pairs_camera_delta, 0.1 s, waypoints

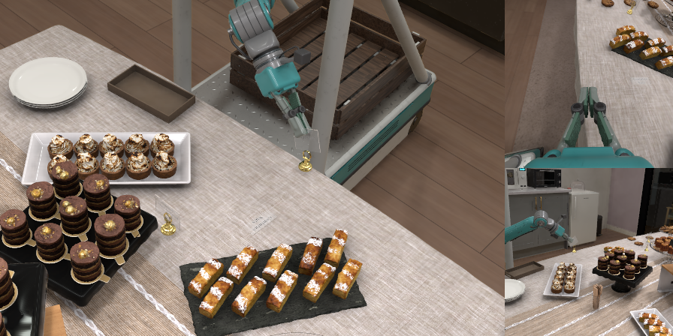R 96 -78 1502, 42 91 -1, -72 33 -61, 1. Camera 1828, 5 -71 -70

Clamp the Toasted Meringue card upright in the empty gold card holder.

position x=+1 y=+2 z=+3 grip=-1
